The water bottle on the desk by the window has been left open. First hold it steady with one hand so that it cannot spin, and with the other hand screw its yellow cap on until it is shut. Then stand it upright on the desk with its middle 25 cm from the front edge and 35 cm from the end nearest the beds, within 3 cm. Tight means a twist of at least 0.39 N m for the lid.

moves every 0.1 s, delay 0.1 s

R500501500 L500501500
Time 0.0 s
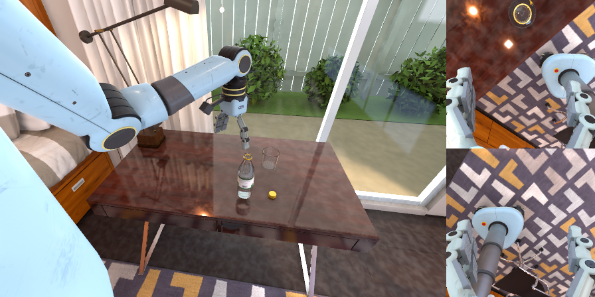C535 R625577245500600500559500419104e565547201 L508584379500600500559500419104e450541325 E554536

E490496
E467487
E439475
E424469
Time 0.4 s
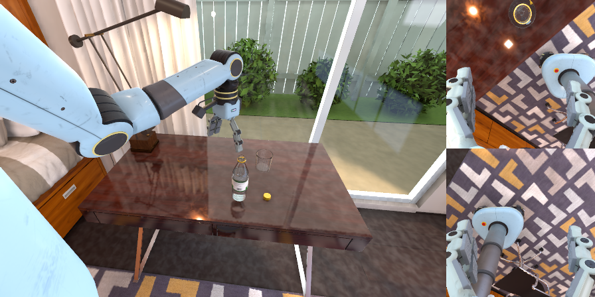C532 R622578263499600500570500428104e568548210 L486585378500600500570500428104e437542317 E546533

E430472
hold
hold
hold
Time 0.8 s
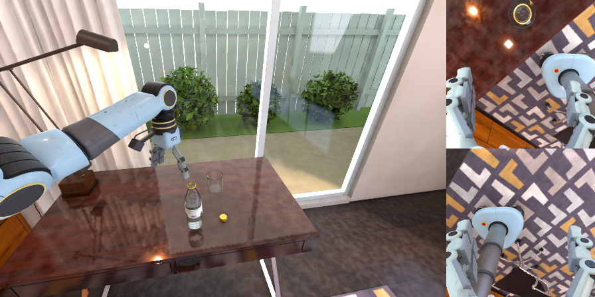C528 R613580285499600500582501443104e570549223 L457587372500600500582500443104e421544302 E534528

hold
hold
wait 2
L504506505500500500460
L508513511500500500460
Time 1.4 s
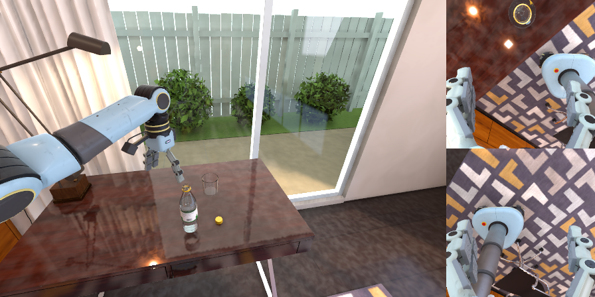C528 R612580286499600500583501444104e570550223 L456587372500600500583500444104e421544302 E534528

L514521519500500500460
L518527525500500500460
L520529528
L519528527
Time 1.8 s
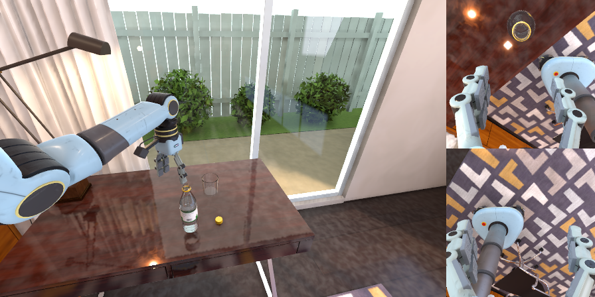C528 R612580286500600500583500444104e570550223 L462596380500600499583499444062e435542307 E534528

L515522521
L510515514
L504507507
L502503503
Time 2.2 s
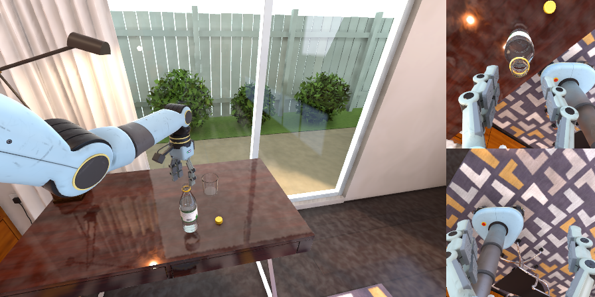C528 R612580286499600500583500444104e570550223 L467604388500600499583499444056e444538312 E534528

L500501501
hold
hold
hold
hold
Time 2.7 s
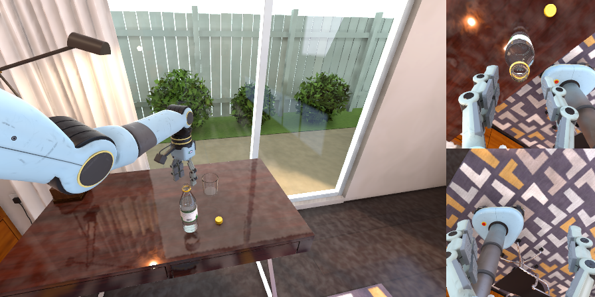C528 R612580286499600500583501444104e570550223 L467604388500600500583500444056e444538312 E534528

L500502501
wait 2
L500501500
hold
L499505500500500500497
L499511500
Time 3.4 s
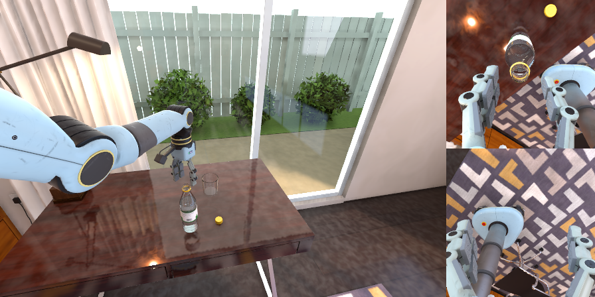C528 R612580286499600500583501444104e570550223 L467604388500600500583500444056e445538313 E534528

L500517500500500500495
L500522500
L500522501
L500519501
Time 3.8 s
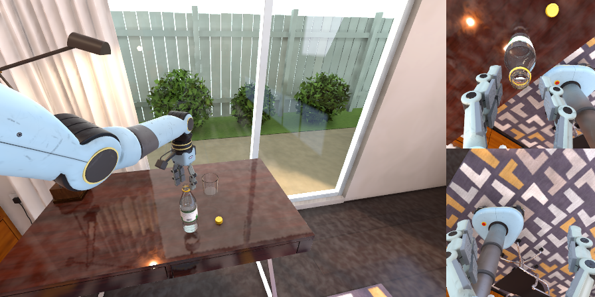C528 R612580286499600500583500444104e570550223 L467611388500600500583500444049e447537314 E534528

L500512501
hold
hold
L500502501500500500475
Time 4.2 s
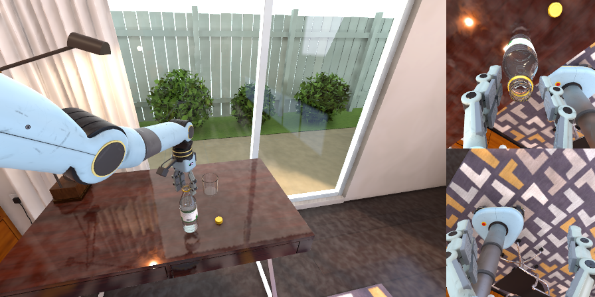C528 R612580286499600500583501444104e570550223 L467615388500600500583500444049e448536314 E534528

L500502501
hold
hold
hold
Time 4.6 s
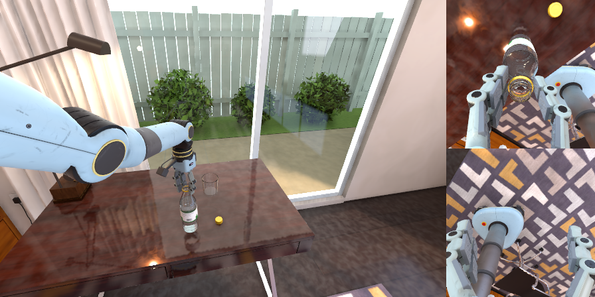C528 R612580286499600500583501444104e570550223 L467615388500600500583500444027e449535315 E534528

hold
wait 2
R497500503502497501500 L500491500
R495498508504494503500 L502480500
R491495514506491505500 L510467499
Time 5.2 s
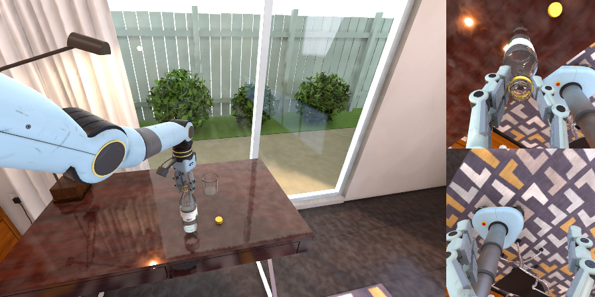C528 R611579287498600502584502446104e570549223 L467613388500600500583500444027e447537313 E534528

R490494518507488506500 L519458497
R488493522509486506500 L531456494
R487493523510485506500 L539459492
R487493523511485506500 L545464490
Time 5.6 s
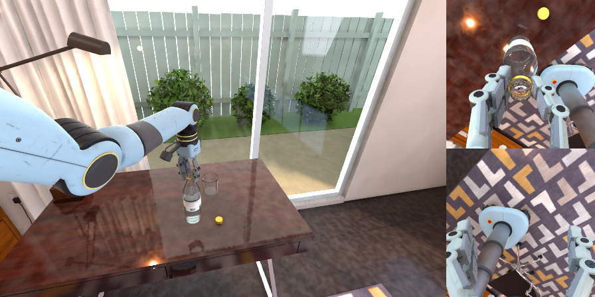C528 R607577295489599511592514462104e571547226 L476597386500600500583500444027e449539311 E534528

R487493523512486506500 L547466490
R487492522512486505500 L548469489
R487492522512486505500 L549469489
R487492522513486504500 L549470489
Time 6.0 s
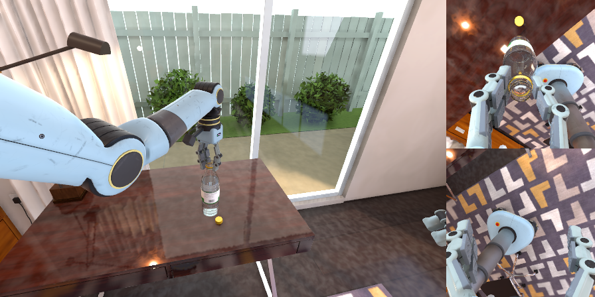C528 R601573304478595523596525485104e572546228 L495584382500600500583500444027e462537311 E534528

R487493523513486504500 L549471489
R487493522513486503500 L548471489
R487492522514487503500 L548471489
R487491522515487503500 L548470488
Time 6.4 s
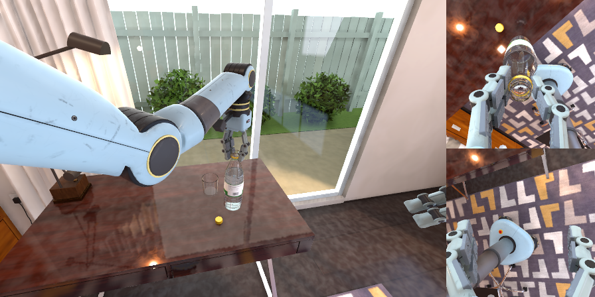C528 R596570314468589534595531509104e572544230 L514572378500600500583500444027e476530310 E534528

R487491523515488502500 L548470487
R487492523515488502500 L548470486
R486492522515488501500 L547470485
R487492522515488501500 L546470483
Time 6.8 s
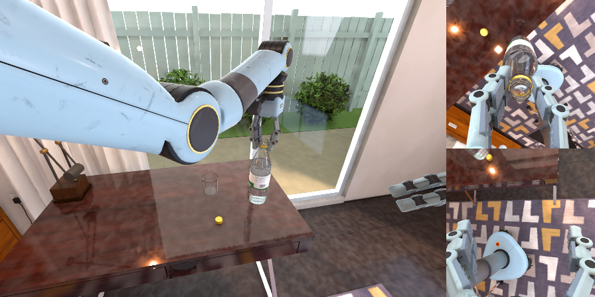C528 R591566323458579545590530532104e573542233 L534560373500600500583500444027e490520309 E534528

R487491522516489500500 L546470481
R487492522516490500500 L545471480
R487492522516490500500 L544471479
R487491522517490500500 L541471478
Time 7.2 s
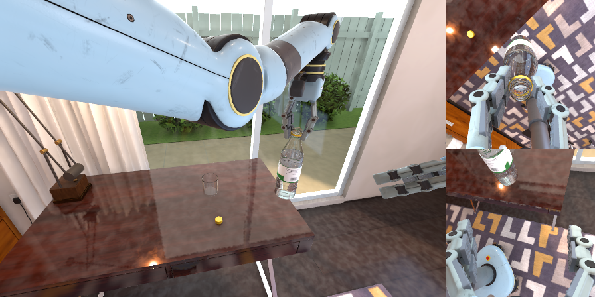C528 R585562334449567555582519553104e572540236 L555547364499600500583500444027e502507307 E534528

R487491523517491499488 L538473479
R485495524517492499500 L529479483
R482498527516493499500 L519486488
R478506528511495499500 L509493494
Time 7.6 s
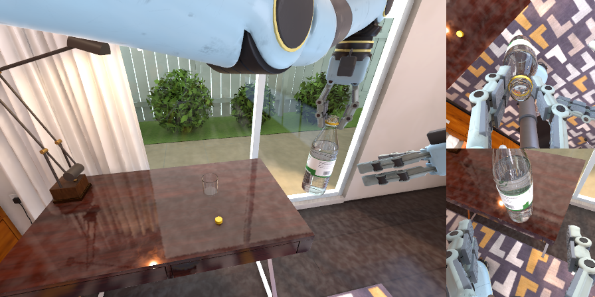C528 R580559342443555561576506565093e571537240 L567539358500600500583500444027e508494305 E534528

R476512528507497499500
R476518527
R477520525
R480518520
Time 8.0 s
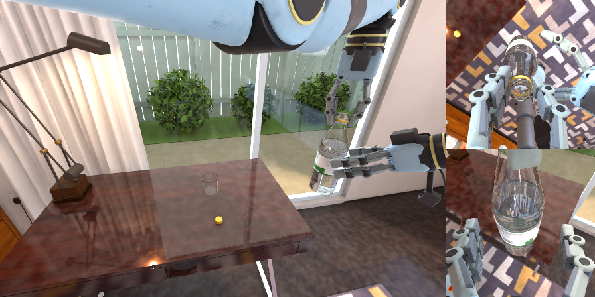C528 R571564354441550563573500568092e569530247 L568538357500600500583500444027e509492305 E534528

R485513515
R492508508
hold
hold
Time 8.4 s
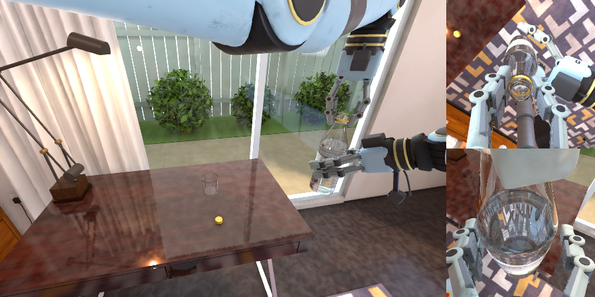C528 R565569359441550564573500568092e568525251 L568538357500600500583500444027e509492305 E534528

R500501500500500500467
hold
hold
hold
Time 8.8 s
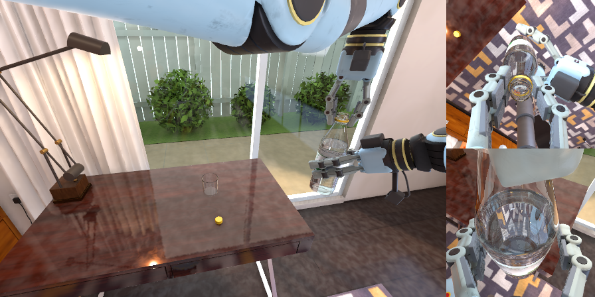C528 R565569359441550564573500568068e568525251 L568538357500600500583500444027e509492305 E534528

hold
hold
hold
hold
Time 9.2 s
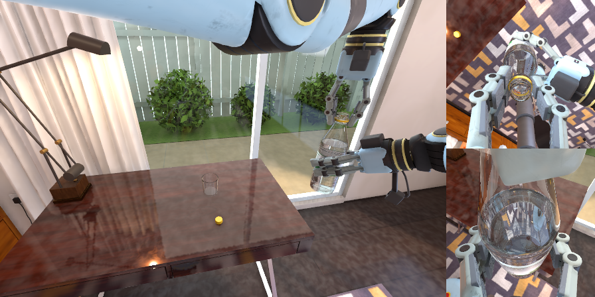C528 R565569359441550564573500568061e568525251 L568538357500600500583500444027e509492305 E534528

hold
hold
R501501501 L500499498
hold
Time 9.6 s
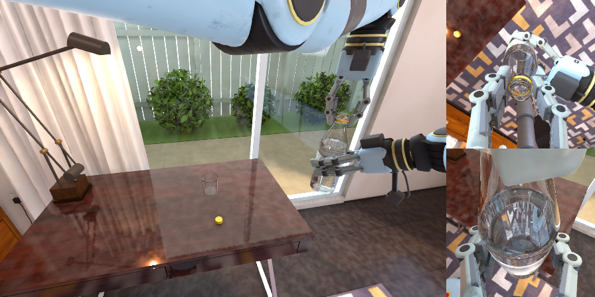C528 R565569359441550564573500568061e568525251 L568538357500600500583500444027e509492305 E534528

L500499497500500501500
hold
L499499498
L499499499500500500500
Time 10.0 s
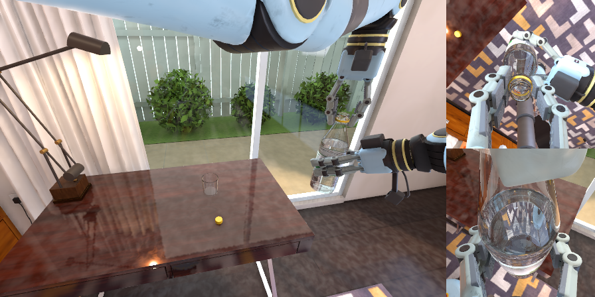C528 R565569359442549564573499568061e568525251 L568538357500600500583500444027e509492305 E534528

hold
hold
hold
R500501500499500501504 L500500499500500500521
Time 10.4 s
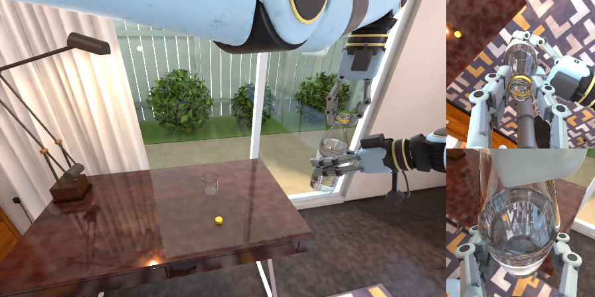C528 R565569359442550564573499568061e568525251 L568538357500600500583500444027e509492304 E534528

hold
L499501499
hold
L499501499
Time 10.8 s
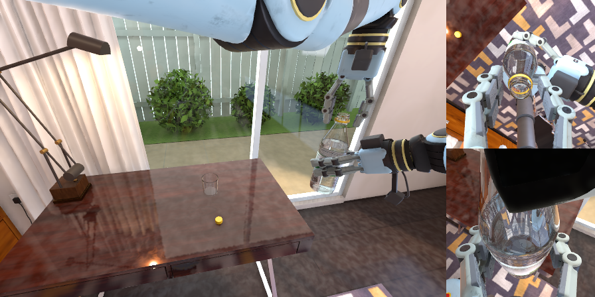C528 R565569359441550564574500568060e569524251 L568538357500600500583500444048e509492304 E534528

L498493499
L496483500
L487478507500498500500
L477480516500495500500
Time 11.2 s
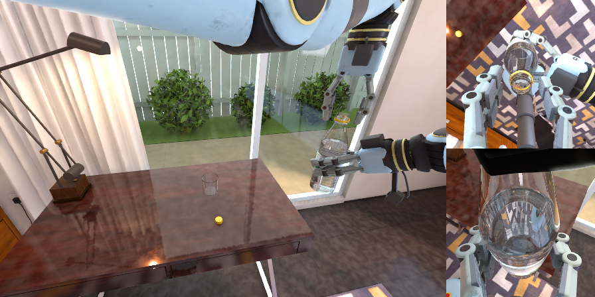C528 R565569359441550564573500568060e569524251 L567533357500600500583500444048e508492305 E534528

L465491525500492500500
L458503530500490500500
L454515530499488500500
L455521527499487500500
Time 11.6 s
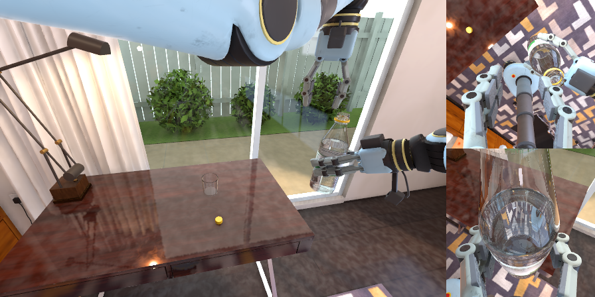C528 R565569359441550564573500568060e569524251 L553531368500600501589500455048e501499311 E534528

L457528523500485501500
L460534520501483501500
L461539518500482500500
L462540516500481500500
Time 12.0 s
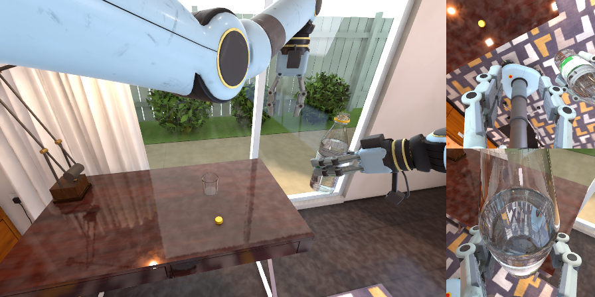C528 R565569359441550564573500568060e569524251 L536542377500600500597500475048e490510315 E534528

L462541515500481500500
L464541515500482500500
L463541515500482500500
L463541515500482500500
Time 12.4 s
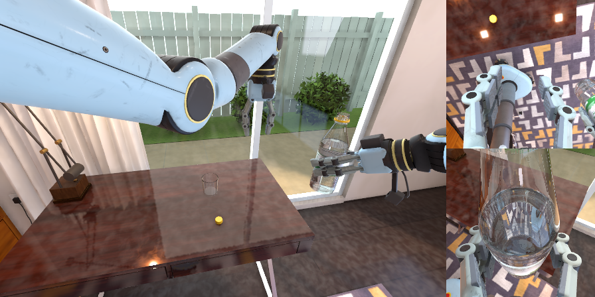C528 R565569359441550564573500568060e569524251 L521559384500600499600500501048e480519317 E534528

L463541515501481501500
L464540515501481500500
L465539514501482500500
L467537514500484500500
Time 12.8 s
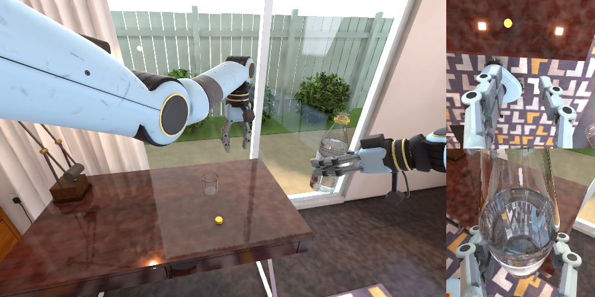C528 R565569359441550564574500568060e569524251 L506575390500600500596500528048e471523319 E534528

L473529511500487500500
L481520508501491500500
L490511505501495500500
hold
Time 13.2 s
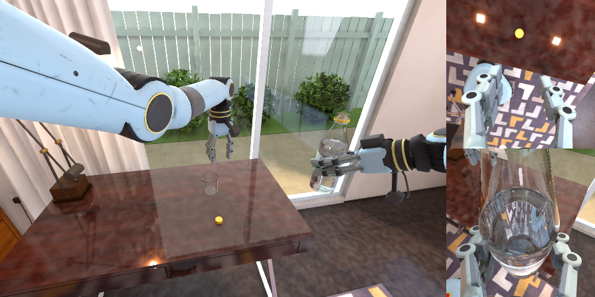C528 R565569359441550564573500568060e569524251 L496587394500600499590500544048e467522321 E534528

hold
hold
hold
hold
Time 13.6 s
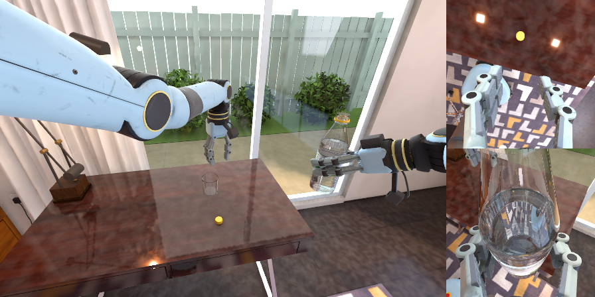C528 R565569359441550564573500568060e569524251 L496586395500600500590500544048e467521321 E534528

hold
hold
L501501501
hold
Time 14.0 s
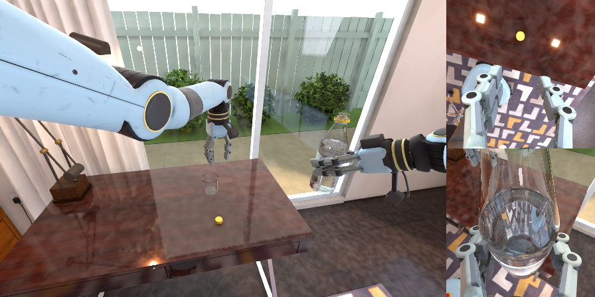C528 R565569359441550564573500568060e569524251 L496587395500600500590500544048e467521321 E534528

hold
hold
R500501500
R500504500e499504500 L499504499e499505500
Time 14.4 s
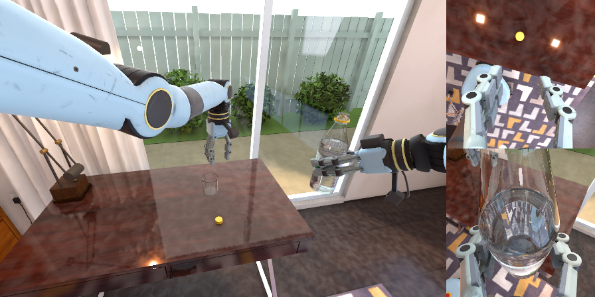C528 R565569359441550564573500568060e569524251 L496586395500600500590500544048e467521321 E534528

R500508500e499508500 L500508500e499509500
R500513500e499514500 L500514500e499514500
R501517501e499518500 L500517501e500517500
R501521501e499522500 L500522500e499522500
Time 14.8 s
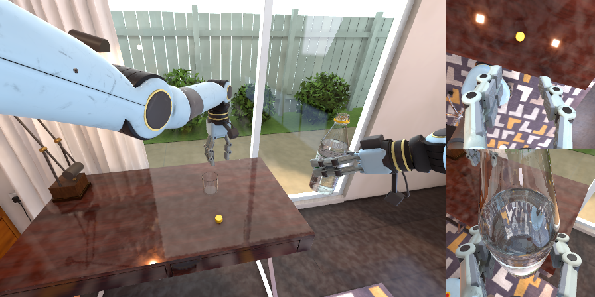C528 R565569359441550564573500568060e569525251 L496587395500600500590500544048e467522321 E534528

R501525500e500523500 L500525500e500523500
R500528500e501521501 L500529500e500521501
R500527500e501520501 L500528500e500520501
R501524501e500521501 L500525500e500521500
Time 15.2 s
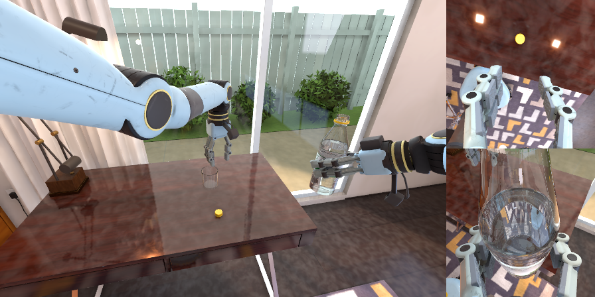C528 R565571359441550564573500568060e569525251 L496588395500600500590500544048e467522321 E534528

R501522501e499523500 L500522501e499523500
R500522501e499525500 L500522500e499524500
R500523500e499525499 L500523500e499524500
R500524500e499523500 L500524500e500523500
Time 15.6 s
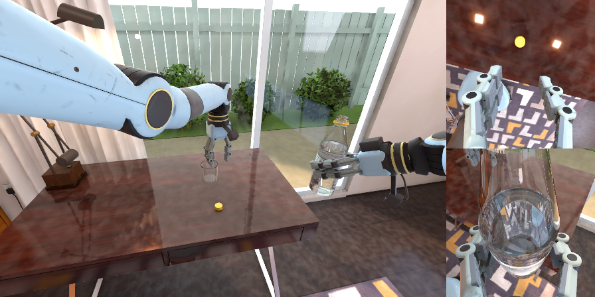C528 R565570359441550564573500568060e569525251 L496588395500600500590500544048e467522321 E534528

R501523500e499523500 L500523500e500522500
R501521501e499523500 L500522500e499523500
R500522501e499524500 L500523500e499523500
R500522501e499525500 L500523500e499523500
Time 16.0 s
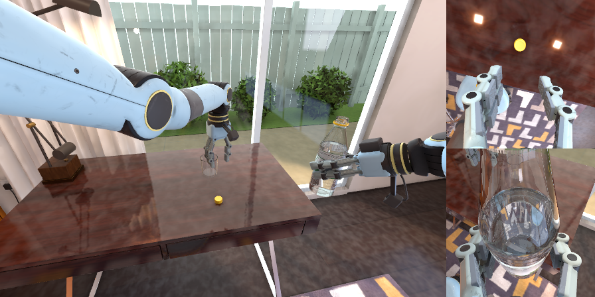C528 R565571359441550564574500568060e569524251 L496588395500600500590500544048e467522321 E534528

R500523500e499525499 L500524500e500523500
R501522500e499524499 L500523500e499523500
R501521500e499524500 L500522500e499523500
R501520501e499525500 L500520501e499523500
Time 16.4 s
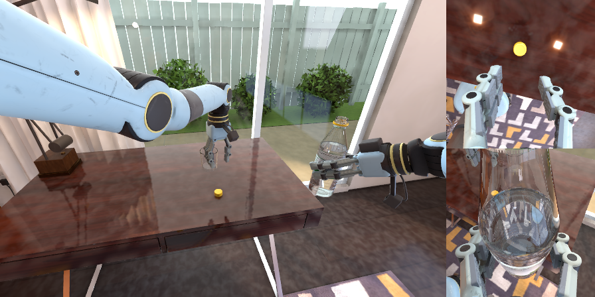C528 R565571359441550564574500568060e569526251 L496589395500600500590500544048e467523321 E534528

R500522500e498526499 L500522501e499524500
R500523500e498525500 L500523500e499524500
R500523500e499524500 L500523500e499524500
R500521501e499524500 L500522500e499524500
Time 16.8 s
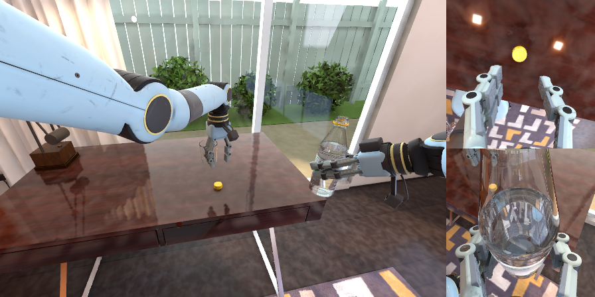C528 R565571359441550564573500568060e568526251 L496588394500600500590500544048e467523321 E534528

R500521501e498526500 L500522500e499524500
R500521500e498526499 L500522500e499525500
R501521500e499526499 L500521500e499524500
R501521500e499525500 L500522500e499524501
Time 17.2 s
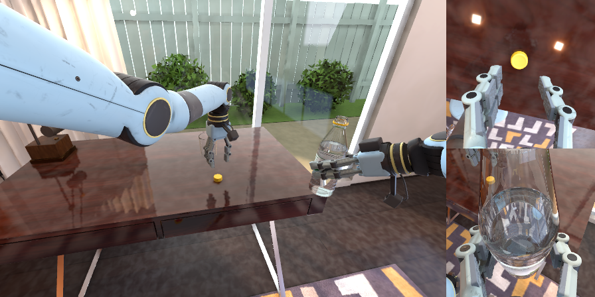C528 R565571359441550564573500568060e568528250 L496588394500600500590500544048e466525321 E534528

R500522500e499525500 L500522500e499524501
R500520500e498526499 L499521500e499524500
R500516501e497526499 L499517500e498525500
R500512500e497525499 L500513500e498523500
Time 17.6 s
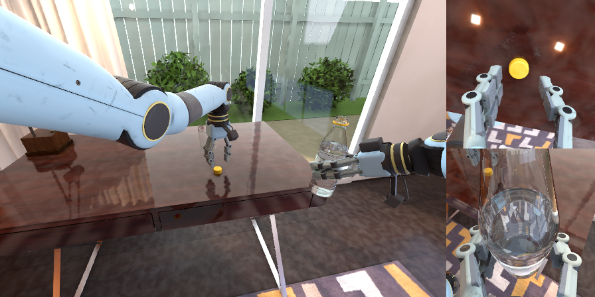C528 R565570358441550564574500568060e567530250 L496588394500600500590500544048e466527320 E534528

R500508500e498516500 L501508500e499515501
hold
hold
R500500500
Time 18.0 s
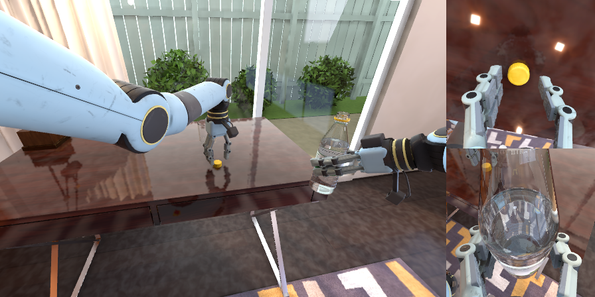C528 R565568358441550564573500568060e567529250 L496585394500600500590500544048e465526320 E534528

hold
L500502500
L499502500500500500496
L499504500
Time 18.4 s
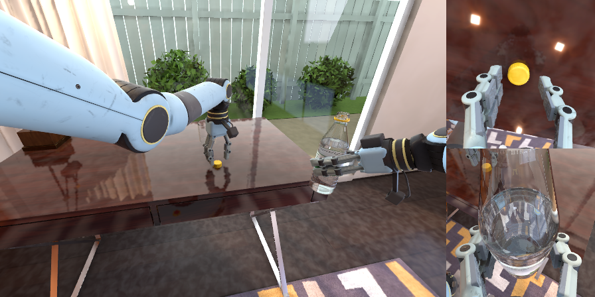C528 R565568358441550564573500568060e567529250 L496586394500600500590500544048e465526320 E534528

L498506501
L498507500
L499506500
L500507499
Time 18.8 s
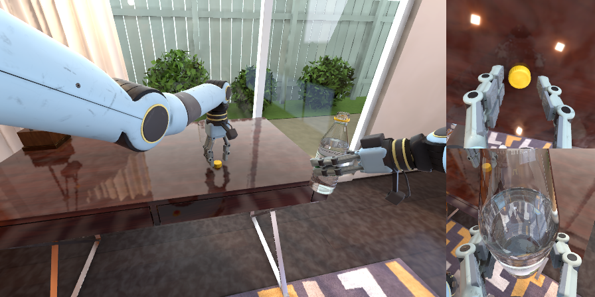C528 R565568358441550564573500568060e567529250 L495588394500600500590500544044e465526320 E534528

L501507500
L500507500
L500507500
L500507500
